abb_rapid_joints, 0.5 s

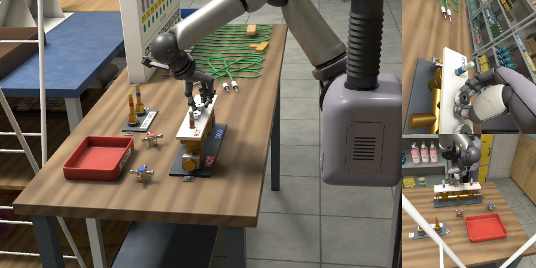R joints 151 11 23 95 -37 -98 158, 424 -170 914, -1 0 -100, -63 -78 0, 20, tips 12 23 104, 20 56 105, 5 55 104, -8 34 52. Torso joints 595. Base. Camera 169 1147 1495, 17 -88 -44, -99 -16 -6
MoveAbsJ [151.3,10.6,23.2,94.9,-36.6,-97.7,158.1], vmax, fine, tool0;
g_MoveTo 19.5;
Set_thumb [12.4,23.4,104.1];
Set_index [19.7,55.7,105.0];
Set_middle [5.1,55.3,104.2];
Set_ring [-8.2,34.1,52.5];
Set_torso [594.6];
Set_base [0.0,0.0,0.0];

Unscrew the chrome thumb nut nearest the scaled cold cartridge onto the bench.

MoveAbsJ [161.9,19.9,29.1,115.9,-62.4,-81.2,128.4], vmax, fine, tool0;
g_MoveTo 4.2;
Set_thumb [14.4,36.8,100.6];
Set_index [18.7,47.9,103.1];
Set_middle [5.0,52.1,103.3];
Set_ring [-8.2,34.1,49.5];
Set_torso [593.7];
Set_base [0.0,-0.1,0.0];
